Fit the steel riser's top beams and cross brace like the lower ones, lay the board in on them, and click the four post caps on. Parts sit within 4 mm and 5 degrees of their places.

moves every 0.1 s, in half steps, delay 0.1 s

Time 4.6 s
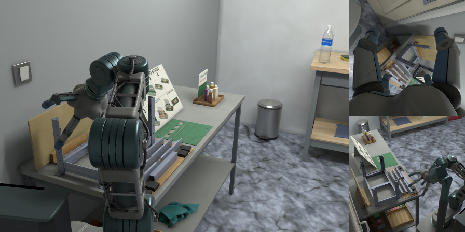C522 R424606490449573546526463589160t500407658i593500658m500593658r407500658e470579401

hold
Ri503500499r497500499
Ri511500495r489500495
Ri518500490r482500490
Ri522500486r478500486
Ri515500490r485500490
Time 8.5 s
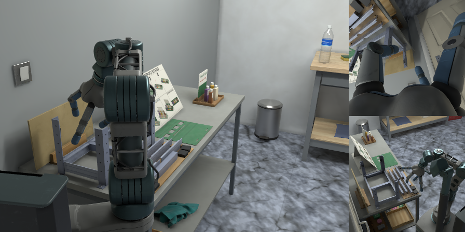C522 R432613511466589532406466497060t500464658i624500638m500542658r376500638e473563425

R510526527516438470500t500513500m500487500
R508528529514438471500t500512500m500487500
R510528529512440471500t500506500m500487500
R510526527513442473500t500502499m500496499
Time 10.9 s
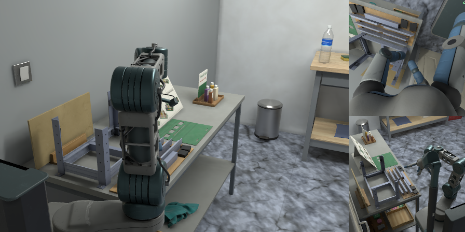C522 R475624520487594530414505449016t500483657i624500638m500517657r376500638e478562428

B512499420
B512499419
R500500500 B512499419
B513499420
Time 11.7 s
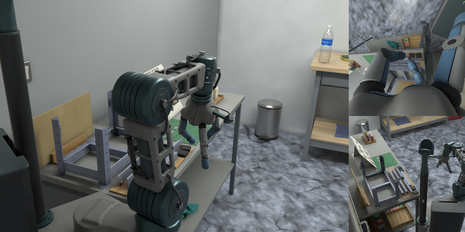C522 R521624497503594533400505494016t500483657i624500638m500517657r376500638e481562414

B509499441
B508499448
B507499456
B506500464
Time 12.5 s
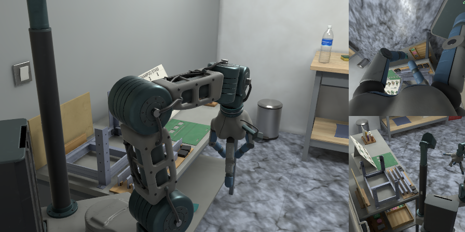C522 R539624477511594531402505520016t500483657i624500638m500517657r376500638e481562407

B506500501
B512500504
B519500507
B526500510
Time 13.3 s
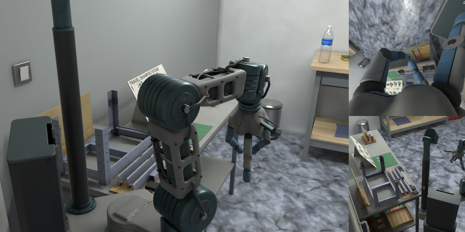C522 R557624488510594531401505515016t500483657i624500638m500517657r376500638e502562416

B555501517
B559501517
B563501519
B566501520
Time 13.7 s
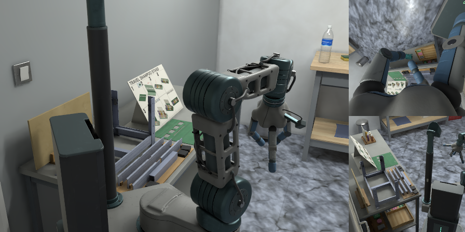C522 R576624501508594532401505511016t500483657i624500638m500517657r376500638e527562429

R500500502 B568501521
B570501522
B572502522
B572502522
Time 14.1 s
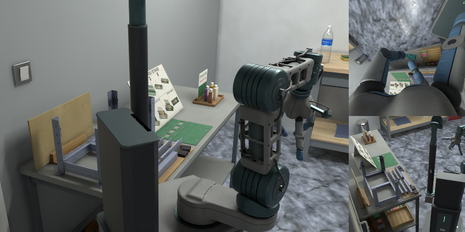C522 R602624523506594532400505503016t500483657i624500638m500517657r376500638e556562445

B572501520
B571501519
B569502522
B567502522
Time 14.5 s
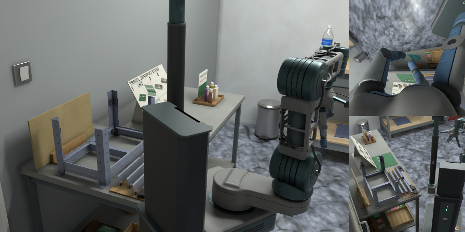C522 R623624542504594533400505498016t500483657i624500638m500517657r376500638e585562464

B564501518
B560501516
R500500498 B556501517
B552501516
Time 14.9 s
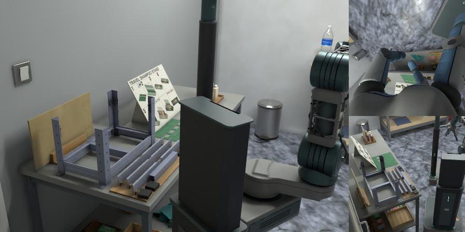C522 R642624562502594533400505492016t500483657i624500638m500517657r376500638e608562481

B547501513
B541501512
B535501510
B529500508
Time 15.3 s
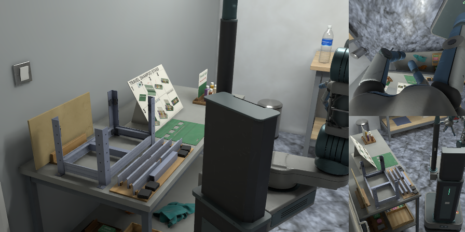C522 R656624578500594533401505487016t500483657i624500638m500517657r376500638e623562494

B522500505
B515500504
B508500503
B503500503
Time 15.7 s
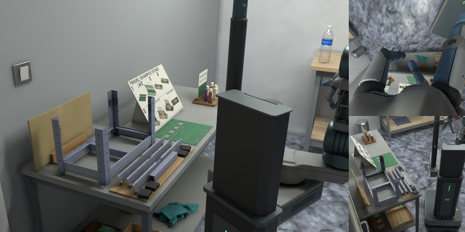C522 R661624583500594533401505486016t500483657i624500638m500517657r376500638e629562499

B501500506
B502500511
B503500518
B504500524
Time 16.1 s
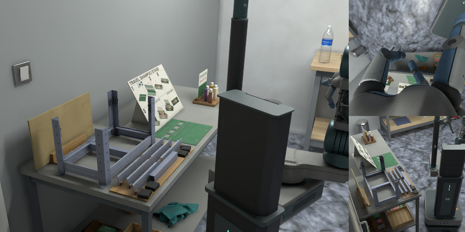C522 R660624586499594533401505484016t500483657i624500638m500517657r376500638e630562501

R498500500 B505500530
B507501536
B508501542
R500500502 B509501546
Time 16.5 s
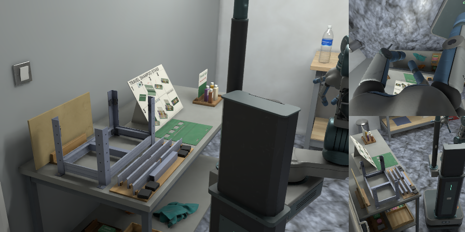C522 R654624594496594533404505474016t500483657i624500638m500517657r376500638e633562507

B510501550
B511501555
B511501560
B512501565
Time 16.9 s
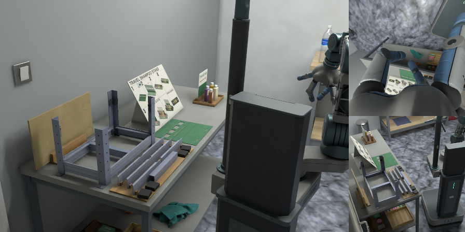C522 R642624610490594531410505457016t500483657i624500638m500517657r376500638e637562519

R498500500 B513501569
B514501572
B514501574
B515501577
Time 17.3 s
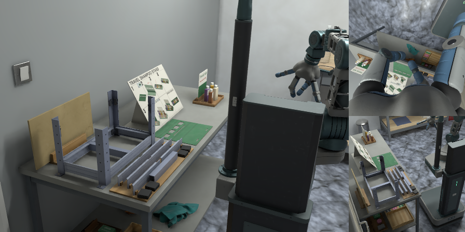C522 R626624622484594529420505440016t500483657i624500638m500517657r376500638e639562535

B515502579
B515502582
B515502582
B516502582
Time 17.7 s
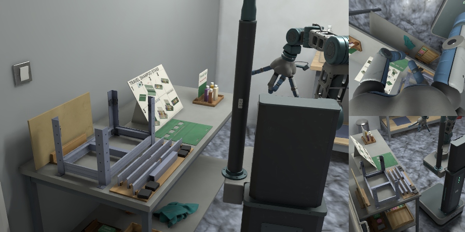C522 R599624635477594523440505420016t500483657i624500638m500517657r376500638e636562552

B516502583
B516502583
B516502583
B516502581
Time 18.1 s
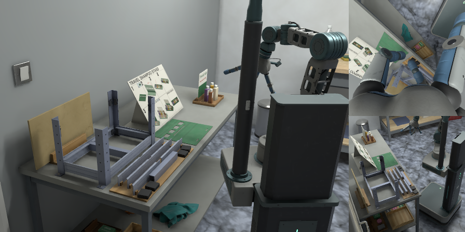C522 R575624639472594518459505409016t500483657i624500638m500517657r376500638e629562569

B515502580
B514502578
B514502576
B514502574
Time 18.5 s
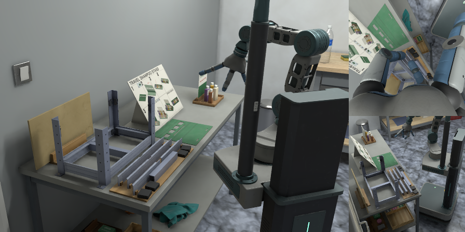C522 R549624638469594510483505402016t500483657i624500638m500517657r376500638e619562583

B513502570
B512502567
B512502563
B511502559
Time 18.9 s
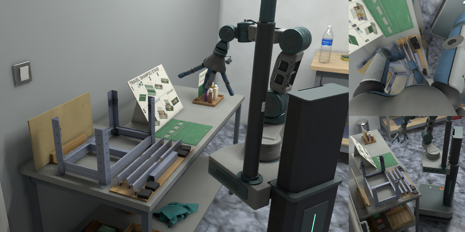C522 R527624632467594503504505400016t500483657i624500638m500517657r376500638e607562593

B510502554
B509502549
B508502545
B507502539
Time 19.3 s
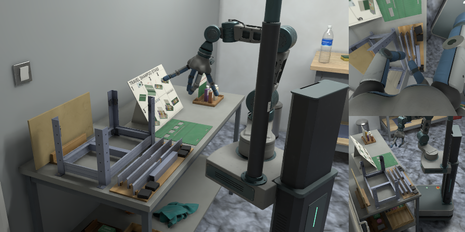C522 R510624623467594498522505402016t500483657i624500638m500517657r376500638e598562598

B506502534
B504502528
R500500502 B503502523
B503502518
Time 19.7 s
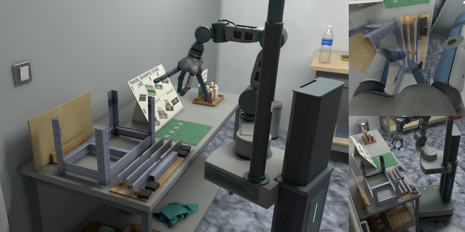C522 R504624619468595495529505404016t500483657i624500638m500517657r376500638e592562601

R500500502 B502502512
hold
hold
R502498500
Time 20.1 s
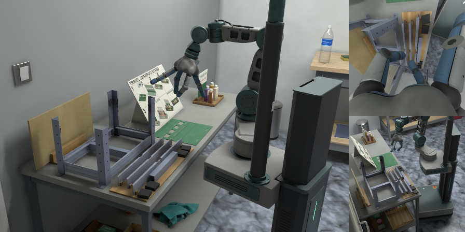C522 R502624617468594494532505405016t500483657i624500638m500517657r376500638e591562601

hold
hold
B502500504
B508500517
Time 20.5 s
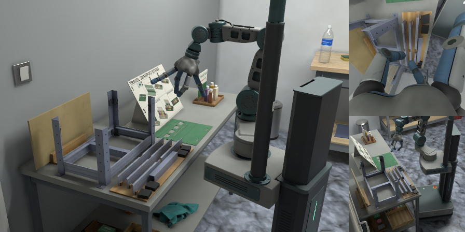C522 R502624617468594494532505405016t500483657i624500638m500517657r376500638e590562601

B516500534
R496502499 B522501548
B526501552
B527501553
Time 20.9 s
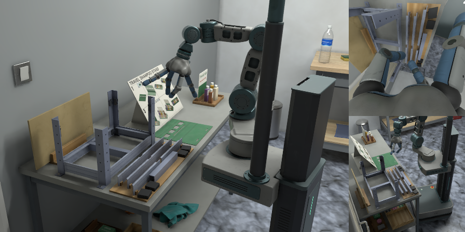C522 R488624610469594490544505410016t500483657i624500638m500517657r376500638e576562607

B526501550
B521500542
B514500527
B506500512
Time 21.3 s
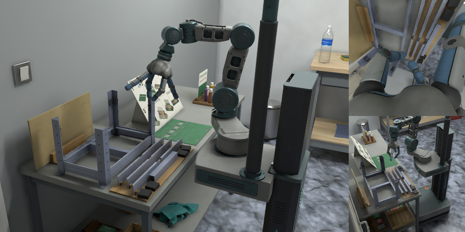C522 R471624601471595485557505418016t500483657i624500638m500517657r376500638e561562611

R502498502
hold
hold
hold
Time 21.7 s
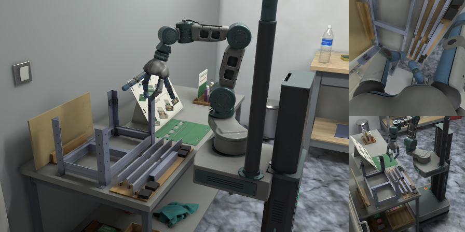C522 R471623601471594485557505418016t500483657i624500638m500517657r376500638e561562611

R499514496504494499500 B500500500
R498532488508486500500
R494560479514474499500
R492584471520464498500
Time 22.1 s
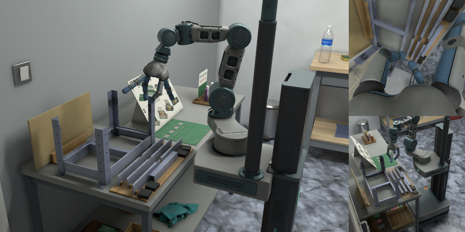C522 R471628599472595487563508423016t500483657i624500638m500517657r376500638e560562612

R490602469523460493500
R488612470522460489500
R485616475518464480500
R482616481515472472500
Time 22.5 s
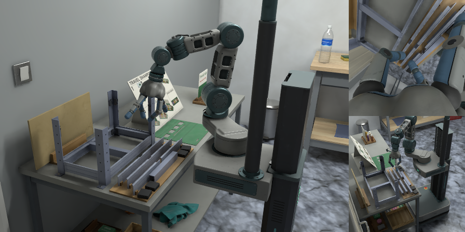C522 R469650593481598494583513446016t500483657i624500638m500517657r376500638e543560610

R483610487511480473500
R488598490506488480500
R495572495502494489500
R498544498
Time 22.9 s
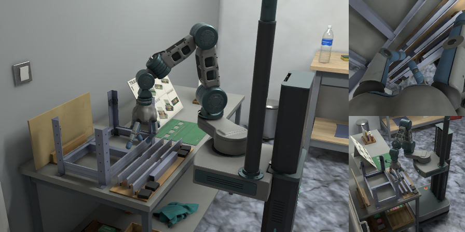C522 R466672591500600500591500458016t500483657i624500638m500517657r376500638e520563604

R500520500
R500508502
hold
hold
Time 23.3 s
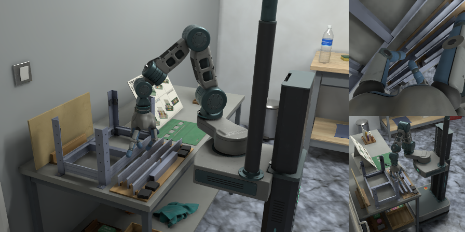C522 R466677591500600499591500458016t500483657i624500638m500517657r376500638e518563604

hold
R498512498
R496526499
R496538499
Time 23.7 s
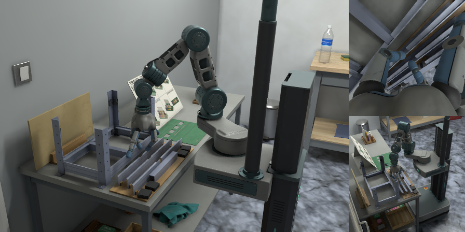C522 R465679591500600499591500458016t500483657i624500638m500517657r376500638e516564603

R498544500
R500538500
R500528500
R502516500
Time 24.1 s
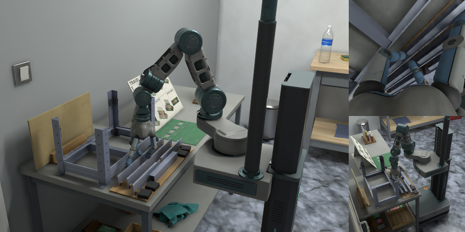C522 R465688591500600499591500458016t500483657i624500638m500517657r376500638e509566602

R502508500
hold
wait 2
R500500500500500500500t500505500m500495500
hold
